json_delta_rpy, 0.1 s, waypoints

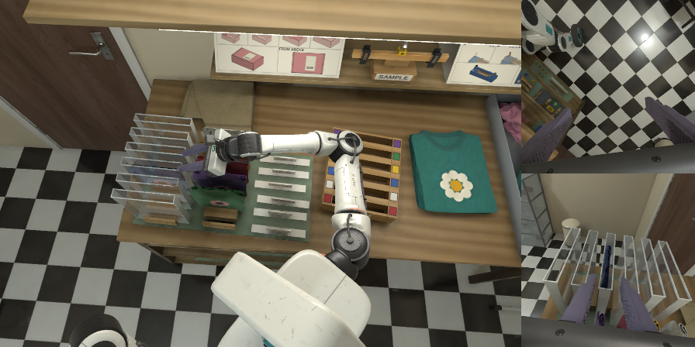R 587 -148 299, 66 47 -59, 58 -82 0, 42. L 259 529 332, 8 -6 -100, -6 100 -6, 128. Base. Camera 109 22 1253, 26 -29 -92, -74 -67 -1

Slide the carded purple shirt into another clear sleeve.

{"right": {"position": {"x": -30.5, "y": -20.7, "z": 2.2}, "rotation": {"roll": 2.6, "pitch": -3.7, "yaw": 0.4}}, "left": {"position": {"x": 0.0, "y": 0.1, "z": -0.1}, "rotation": {"roll": 0.1, "pitch": 0.3, "yaw": -0.1}}, "base": {"forward": 0.0, "left": 0.0, "turn_left": 0.1}}
